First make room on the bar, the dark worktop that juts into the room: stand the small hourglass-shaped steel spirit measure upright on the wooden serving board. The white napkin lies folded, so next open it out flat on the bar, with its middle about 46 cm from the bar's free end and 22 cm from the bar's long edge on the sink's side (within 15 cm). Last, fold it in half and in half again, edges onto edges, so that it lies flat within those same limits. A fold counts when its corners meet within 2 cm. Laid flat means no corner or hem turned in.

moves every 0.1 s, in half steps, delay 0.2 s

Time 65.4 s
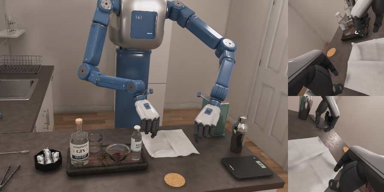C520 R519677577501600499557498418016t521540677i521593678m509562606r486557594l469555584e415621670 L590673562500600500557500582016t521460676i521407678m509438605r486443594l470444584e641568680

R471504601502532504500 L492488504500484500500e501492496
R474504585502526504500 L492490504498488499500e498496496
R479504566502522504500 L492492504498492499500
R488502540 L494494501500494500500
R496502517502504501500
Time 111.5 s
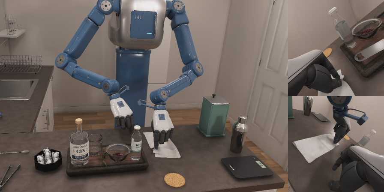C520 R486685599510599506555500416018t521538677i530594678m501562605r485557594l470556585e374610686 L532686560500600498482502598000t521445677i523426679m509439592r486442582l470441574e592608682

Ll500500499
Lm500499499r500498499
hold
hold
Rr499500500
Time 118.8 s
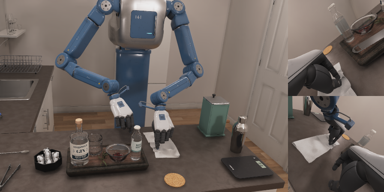C520 R486685599510599506555500416018t521538677i530594678m501562605r485557594l470556585e374610686 L534691567502600493482507598000t521445676i523425679m509437592r486440581l469442574e595612691

Lt500511500i499487499m500502506l500501503
Li499496499m500501505r500501504l500500502
Lr500500502l501500502
Lm500499503
Ll501500503
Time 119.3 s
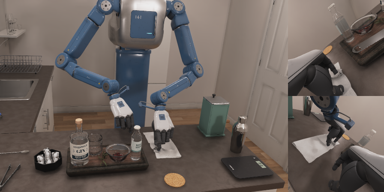C520 R486685599510599506555500416018t521538677i530594678m501562605r485557594l470556585e374610686 L534691567502600493482507598023t521465676i521402678m509440603r486443593l469444581e595612691

R506498502
R513496503 L501496506502502501500l500500502
R525496505499500502500 L501492508504504501500
R542498506497500503500r499500500 L502488507507508501500
R555502509496500505500 L502484504512510502500
R559502510496500505500 L502484504513512503500
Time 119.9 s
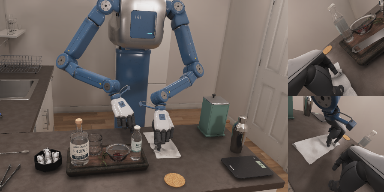C520 R488685599510599506555500416018t521538677i530594678m501562605r485557594l470556585e376611685 L534691568501600494483506598024t521466676i521401678m509439605r486443594l470444584e596612690

R558500511498500506500 L500484503513514503500
R555500509495500506500 L500486503514514501500
R553502508495500506500 L498484499514512501500
R550504508496500505500 L497488497513512500500
R549506507497500503500 L494490495510512500500
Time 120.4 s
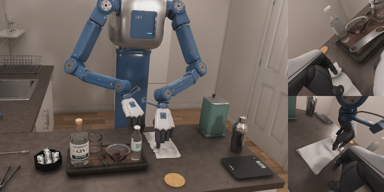C520 R502686601506600503555500416018t521538677i530594678m501561605r484557594l469556585e389618685 L534688569500600505495495600024t521466676i521401678m509439605r486443594l470444585e599607685

R547506505497500503500 L494496495512514502500
R547506505496500505500 L494496492512514502500
R545508506 L494496492510512500500
R539506506497500503500 L494496495508510499500
R520502504
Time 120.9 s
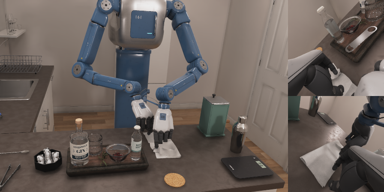C520 R515688602501600501555500416018t521538677i530594678m501561605r484557594l469556585e403623685 L532687568501599517507483598024t521466676i521401678m509439605r486443594l470444585e598603678

L499494502
L500496503500500500500
R500496503r501500500
hold
hold
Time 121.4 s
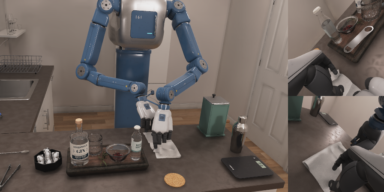C520 R520689602500600500555500416018t521538677i530594678m501561605r484557594l469556585e408624685 L532686567502598521511479597024t521466676i521401678m509439605r486443594l470444585e597601675

hold
hold
R499500502 L499498502
hold
hold
hold
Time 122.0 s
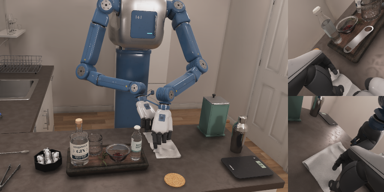C520 R520689602500600500555500416018t521538677i530594678m501562605r485557594l470556585e408624685 L532686567502598521511479597024t521466676i521401678m509439605r486443594l470444585e597601675

R477494499500500497500e476492488 L502498501494498501500t500498500i500502500
R454490499501500496500e451484491 L503498500492494501500t500495500i500505500
R437488498505500494500e440480494 L503500500490492500500t500491500i500509500
R433490499505498494500 L500498497489490501500t500490500i501511500
R431490495505500494500r499500500 L503502500489490501500t500499500i500502500
R433490497505500494500 L503502500489492501500t500496499i500505499m500499498r500500497l501500498
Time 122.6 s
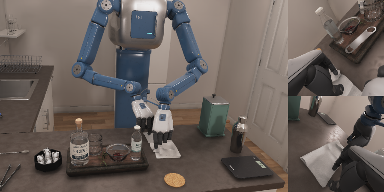C520 R511688601503600502555500416018t521538677i530594678m501562605r485557594l470556585e396621684 L532686566501599515507485599015t522459676i521408678m509439605r486443594l470444585e598603678

R436488496504500493500 L504500498487492500500t499500500i500502500m499500500r499500500l501500500
R437490498505500494500 L504500498487492500500t500497500i500504500
R446492500504500495500 L504506501490492500500t500498501r500500501e496506507
R456494500503500497500 L504510501490494500500t500501500i500501500
R467498502 L502512501493496499500t500497499i500504499m500499499r500500499l500500499
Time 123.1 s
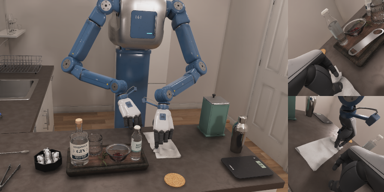C520 R495685600509599505555499417018t521538677i530594678m501562605r485557594l470556585e382615686 L532687565500600505500495600008t521455676i522413678m509439605r486443594l470444584e598606682

R477498499 L502512504494496501500t500499500i500501500m500499501r500499500l500501500
R483498502 L502510501493496499500t500498500i500501500m500500501r500499500
R483498502 L503512503493496499500t500495499i500503499m500500498r500499497l500500498
Lt501493498i501506498m500501495r500500496l501499496
R497498503 Lt500501500i500499500m500500501r500501501l500500501
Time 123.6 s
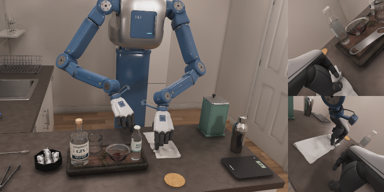C520 R486685600511599506555499417018t521538677i530594678m501562605r485557594l469556585e374611686 L533691564500600499495501600005t521453676i522416678m509438605r486443594l470445584e597608685

Lt500501500i500499500m500500501r500501501l501500501
Lt500498500i500502500m500499497r500499497l500499498
Lm500500495r500500496l501499496
Lm500500495r500500496l501499496
Rr501500500 Lt499504502i499494502m500500503r500500503l500501504
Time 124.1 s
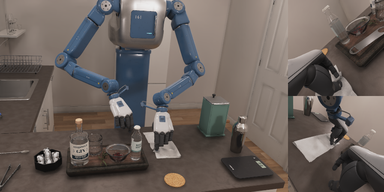C520 R485685600510599506555500417018t521538677i530594678m501562605r485557594l469556585e373610686 L533692564500600497494503600000t522450675i523419677m509438603r486443591l470444583e596609686

R502498504 L502498504m500500503r500500503l500502504
hold
Lm500500503r500500503l500500502
R503496503 Li500499500
hold
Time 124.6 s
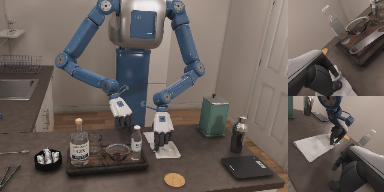C520 R485685600510599506555500417018t521538677i530594678m501562605r485557594l470556585e373610686 L533692564500600497494503600003t521452677i522416678m509438603r486443592l470445584e596609686

Lt500494500i500505500m500500501
R500498503 Lt500493500
Lt500493500i500506500
Lt500494500i501507500
Lt500494500i501506500
Rr499500500 Lt500494499i501508499
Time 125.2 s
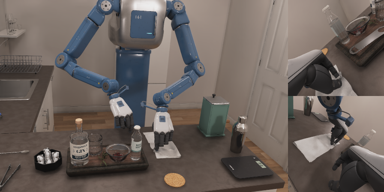C520 R485685600510599506555500417018t521538677i530594678m501562605r485557594l470556585e373610686 L533692564500600497494503600000t521446677i523420679m509438605r486443594l469445585e596609686

Lt501494499
Lt501491497i502510497m500500499r500500499l501500499
Lt501486496i502512496m500501495r500500496l501499496
Li502512496
Lm500500495r500500496l501499496
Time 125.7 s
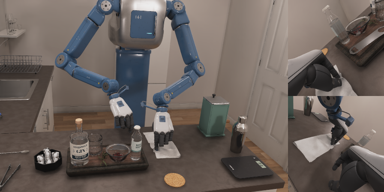C520 R485685600510599506555500417018t521538677i530594678m501562605r485557594l470556585e373610686 L533692564500600497494503600000t521445678i523424679m509438605r486443594l470445585e596609686

Lm500500495r500500496l501499496
Lr500500496
Lm500500496r499499496l500499497
Lm500500496r499499496l500499497
Lm500500496r499499496l500499497
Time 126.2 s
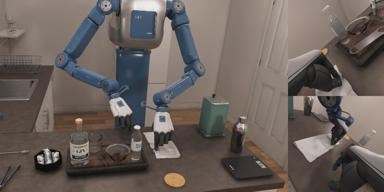C520 R485685600510599506555500417018t521538677i530594678m501562605r485557594l470556585e373610686 L533692564500600497494503600000t521446678i523425679m509439597r486443587l470443578e596609686

Lm500500496r500499496l500499497
Lm500499497r500499497l500499497
Lr500498498
L502494504494500501500m500498498r500498498
L502490504486498499500
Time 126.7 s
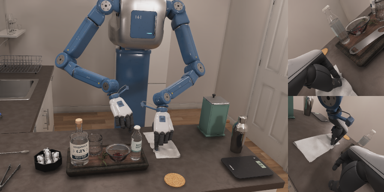C520 R485685600510599506555500417018t521538677i530594678m501562605r485557594l470556585e373610686 L533692564500600497494503600000t521446678i523425679m509438591r486441581l469441573e596609686

L503490505476496498500r499498499
Rr501500500 L502486507468496497500
L501486508464496496500
L499484507463494498500e486530551
L501490506463494498500e478530549
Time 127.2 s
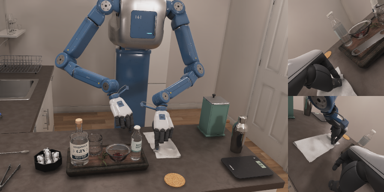C520 R485685600510599506555500417018t521538677i530594678m501562605r485557594l470556585e373610686 L533690564502598482492518598000t521446678i524425679m509436589r486439580l469441572e597613693

L500494503463494495500e466532547
L499500504463492495500
L499502504463492495500
L499504504465492495500i502511497
L497502503470494496500
